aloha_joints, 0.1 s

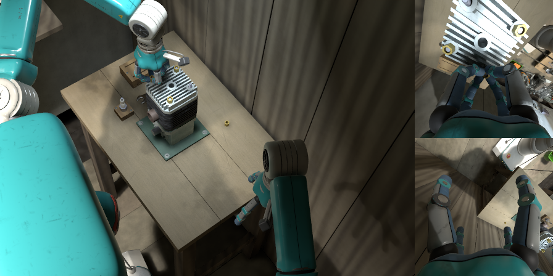R joints 88 46 -50 95 97 -112 -21, 455 -159 318, 0 0 -100, -1 100 0, 126, tips 0 -73 123, 72 0 123, 0 72 123, -72 0 123. L joints 113 82 -106 120 -71 74 -41, 394 312 235, 1 -1 -100, -6 -100 1, 6, tips 0 11 120, 6 0 119, 0 -8 120, -13 0 122. Torso joints 427. Base. Camera 94 -497 1399, 26 43 -86, 89 -45 4
[1.971, 1.438, -1.856, 2.095, -1.233, 1.291, -0.715, 0.05, 0.000, 0.011, 0.120, 0.006, 0.000, 0.119, 0.000, -0.008, 0.120, -0.013, 0.000, 0.122, 1.533, 0.798, -0.871, 1.661, 1.700, -1.963, -0.359, 1.00, 0.000, -0.073, 0.123, 0.072, 0.000, 0.123, 0.000, 0.072, 0.123, -0.072, 0.000, 0.123, 0.427, 0.000, 0.000, 0.000]

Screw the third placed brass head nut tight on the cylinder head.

[1.947, 1.446, -1.816, 2.111, -1.233, 1.309, -0.984, 0.00, -0.001, -0.011, 0.103, -0.022, -0.001, 0.093, -0.002, 0.026, 0.085, 0.025, -0.001, 0.085, 1.531, 0.801, -0.870, 1.669, 1.702, -1.962, -0.354, 1.00, 0.000, -0.073, 0.123, 0.072, 0.000, 0.123, 0.000, 0.072, 0.123, -0.072, 0.000, 0.123, 0.427, 0.000, 0.000, 0.000]
